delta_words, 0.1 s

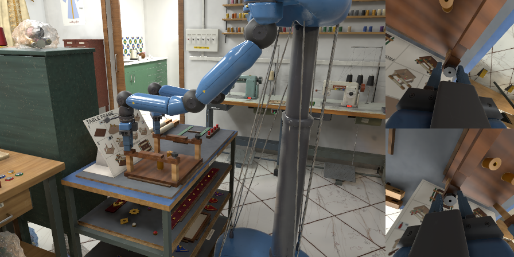R -196 498 1526, 0 100 0, 27 0 -96, 38. L -298 498 1287, 0 100 0, -6 0 -100, 38. Base. Camera 1436, 0 30 95, 100 0 0

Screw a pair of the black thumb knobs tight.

R up 3 ccw 22 L right 1 up 3 ccw 22 B500500500
